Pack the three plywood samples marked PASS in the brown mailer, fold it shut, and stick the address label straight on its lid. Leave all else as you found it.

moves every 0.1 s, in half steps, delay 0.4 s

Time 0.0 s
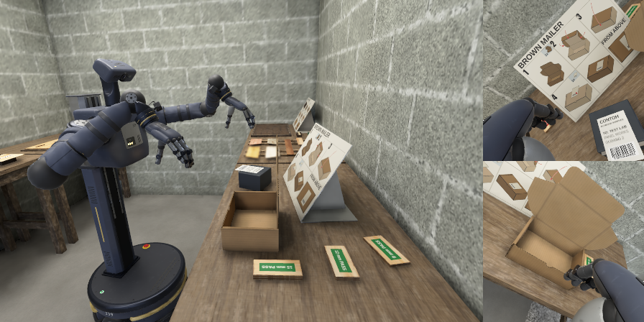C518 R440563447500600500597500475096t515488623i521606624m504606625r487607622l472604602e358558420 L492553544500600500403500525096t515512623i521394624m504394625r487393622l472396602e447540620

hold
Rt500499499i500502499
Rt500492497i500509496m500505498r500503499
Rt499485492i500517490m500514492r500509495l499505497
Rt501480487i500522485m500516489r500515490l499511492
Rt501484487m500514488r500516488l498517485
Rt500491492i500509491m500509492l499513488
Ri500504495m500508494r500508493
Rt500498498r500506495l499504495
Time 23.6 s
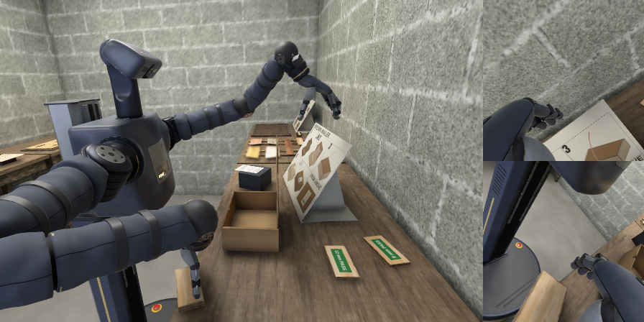C518 R465607373499600501470499595096t515469612i521624612m504624613r487625610l471620589e418546300 L559533460500600500400500503096t515512623i521394624m504394625r487393622l472396602e499528519

R493510499i500486509m500488508r500488508l501490508
Rt500506503i500493503m500488506r500489506l500492506
R500502500t500499500i500495502m500502499r500495503l500496503
Rt500501499i500494501m500503497r501500500
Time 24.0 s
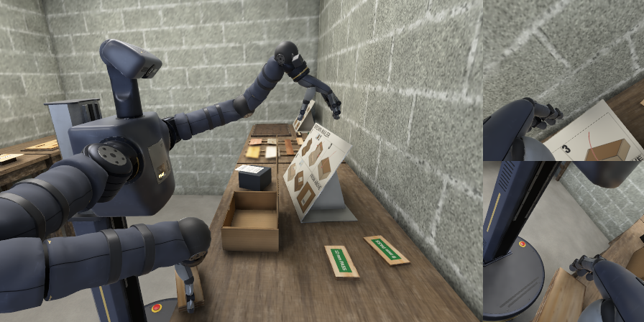C518 R461616372500600501470499595096t515473615i521618617m504620617r487620614l471615594e416545300 L559533460500600500400500503096t515512623i521394624m504394625r487393622l472396602e499528519

Rt499508502i500493502m500503497r501500500
Ri500494502m500499500
Rt500510504i500491504m500495502r500498501l500498501
Rr500496501
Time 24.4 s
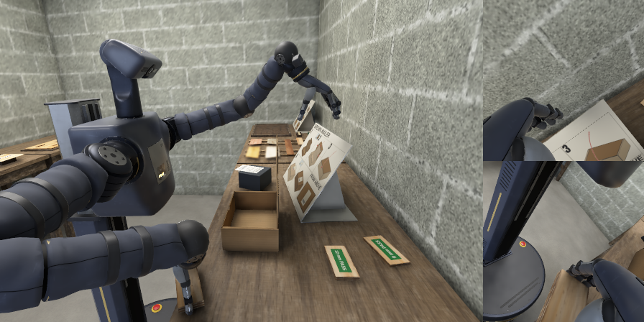C518 R460617372500600501469499595096t516476617i521612621m504611623r487610620l472606601e416544300 L559533461500600500400500503096t515512623i521394624m504394625r487393622l472396602e499528519

R500500500i500488505
R501496501t499506502
R506490503
R513476504
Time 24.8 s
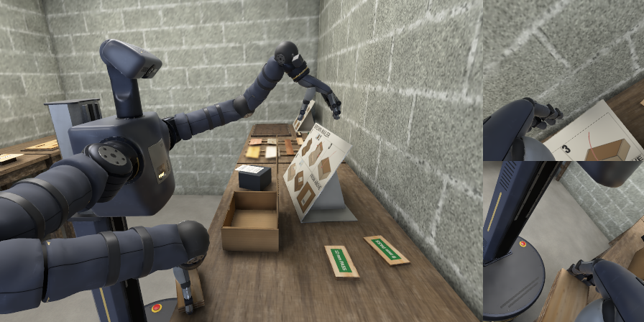C518 R460617372500600501470499595096t516480619i521613621m504612621r488612619l472604602e416544300 L559533460500600500400500503096t515512623i521394624m504394625r487393622l472396602e499528519

R521460507t497507502r500497501
R528446512
R534438517500502500500
R538440527500504500500
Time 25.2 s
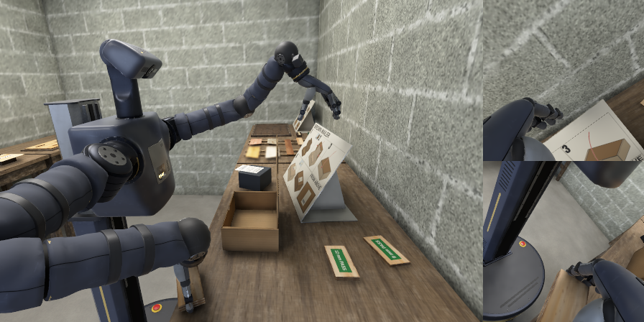C518 R461615372500600501469499595096t517480619i521612621m504611622r488611619l472604602e416545300 L559533460500600500400500503096t515512623i521394624m504394625r487393622l472396602e499528519

R539444540501508501500
R540450556501510501500e572532508
R540458570500514500500e586530516
R540462578499516499500i499489504r500496501e596528524
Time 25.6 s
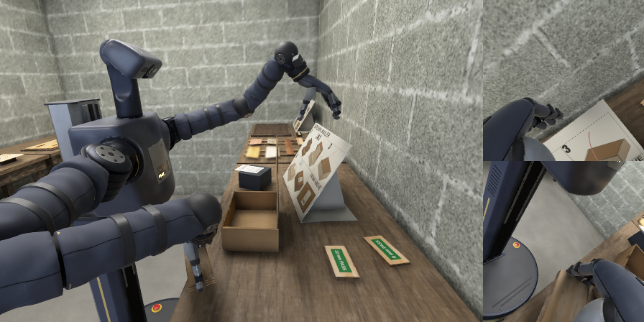C518 R468603375500600501471499596096t516480619i521612621m504611622r488611619l472604602e420547300 L559533460500600500400500503096t515512623i521394624m504394625r487393622l472396602e499528519

R539466582500516500500e600524534
R540472584501516499500
R540482584501518499500
R540492584500518500500t497506501m501498501
